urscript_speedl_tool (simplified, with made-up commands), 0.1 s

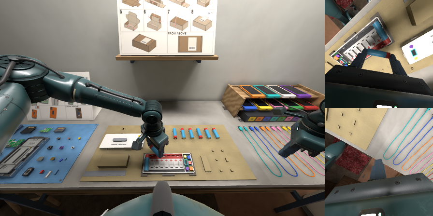R 425 355 201, 0 100 0, 70 0 72, 0. L -31 427 260, 0 100 0, -68 0 74, 64. Base. Head 0 38. Camera 495, 0 61 79, 100 0 0

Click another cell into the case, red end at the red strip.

right: speedl(in_tool([0.000, 0.000, 0.000, 0.00, 0.00, 0.00]), a=5)
right: rq_move(255)
left: speedl(in_tool([0.073, -0.057, 0.026, 0.04, 0.01, 1.70]), a=5)
left: rq_move(136)
set_base([0.000, 0.000, 0.00])
set_head([0.00, 0.00])
